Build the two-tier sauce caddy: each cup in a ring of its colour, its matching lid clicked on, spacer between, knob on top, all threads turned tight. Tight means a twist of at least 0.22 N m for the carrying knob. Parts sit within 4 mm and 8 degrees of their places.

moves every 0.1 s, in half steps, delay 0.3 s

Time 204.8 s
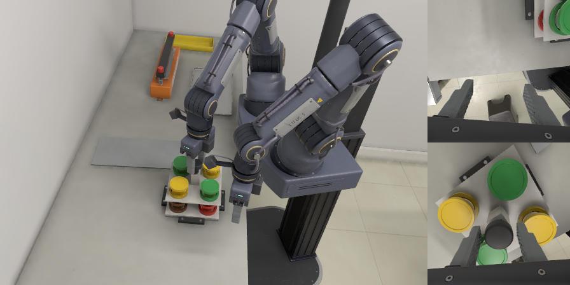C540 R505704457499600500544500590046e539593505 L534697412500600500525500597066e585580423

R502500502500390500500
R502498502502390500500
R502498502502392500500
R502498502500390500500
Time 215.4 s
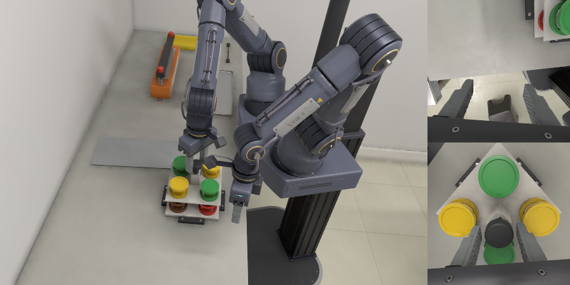C540 R505704457499600501439500420046e512598520 L534697412500600500525500597066e585580423

R502500502500390500500
R502498502500390500500
R502498502500392500500
R500498502500392500500
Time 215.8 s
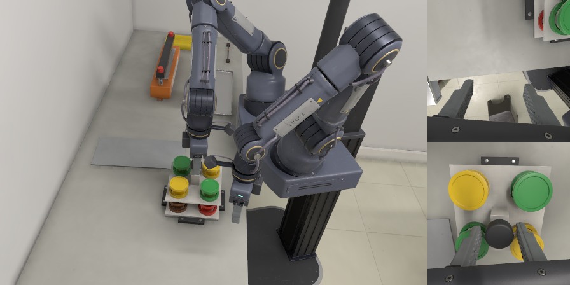C540 R505704457499600500517500401046e506603523 L534697411500600500525500597066e585580423

R502500502500426500500
R502500502500470500500
hold
hold
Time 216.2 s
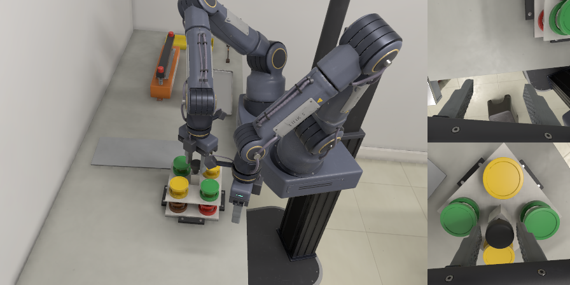C540 R504703457499600500581501441046e499608526 L534697412500600500525500597066e585580423

R502498502500502500480
hold
R502498502500500500500
hold
hold
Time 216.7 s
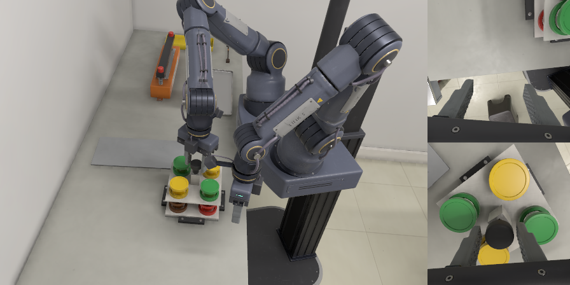C540 R505704457499600500584501446046e499609526 L534697411500600500525500597066e585580423

hold
R499498504500502500500
R499498504500536500500
R499498504500580500500
R499498504500606500500
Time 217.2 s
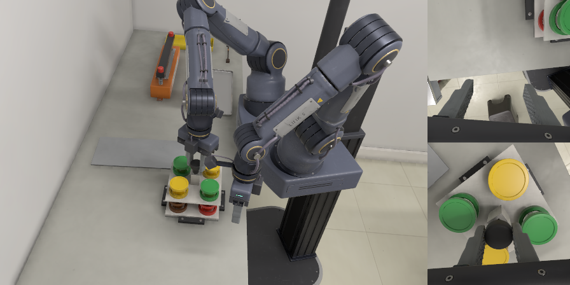C540 R505704457500600500584500446034e499609526 L534697411500600500525500597066e585580423

R499498504500612500500
R499498504500614502500
R499498504500612502500
R499498504500612502500
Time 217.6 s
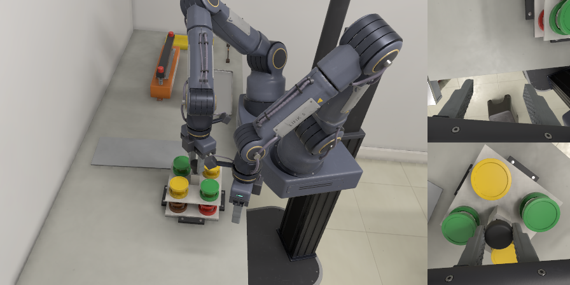C540 R505704457500600500551500414034e502606525 L534697411500600500525500597066e585580423

R499498504500614502500
R499498504500614502500
R499498504500614502500
R499498506500612502500
